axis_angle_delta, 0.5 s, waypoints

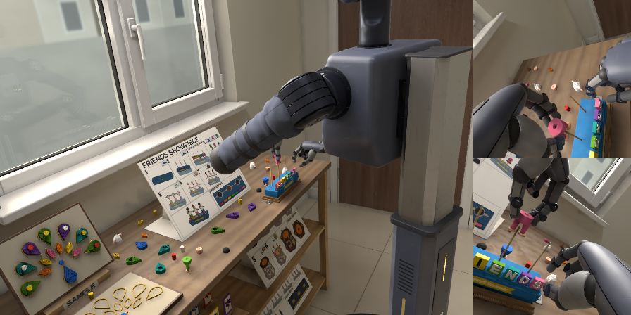R 491 -179 831, 43 16 -89, 89 12 45, 0, tips 16 45 123, 21 77 126, 6 36 72, -9 33 68, -20 34 62. L 525 -80 891, 0 -5 -100, -84 54 -3, 18, tips 15 -30 124, 24 -64 125, 6 -62 125, -10 -42 59, -21 -41 53. Base. Camera -518 847 1443, 76 -54 -36, -60 -79 -10

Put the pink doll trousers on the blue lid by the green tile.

right position: -0.1 0.1 -0.1; thumb: 0.0 0.0 0.0; index: 0.0 0.0 0.0; middle: 0.0 0.0 0.1; ring: 0.0 0.0 -0.1; little: 0.0 0.1 -0.1
left position: -0.1 0.0 -5.9; rotation: 0.57 -0.26 -0.78 0.9; gripper: 0.2; thumb: 0.1 -0.9 -0.2; index: 0.0 0.4 -0.1; middle: 0.0 0.3 -0.1; ring: 0.0 0.0 0.0; little: 0.0 0.0 0.1
base: 0.0 0.0 0.0
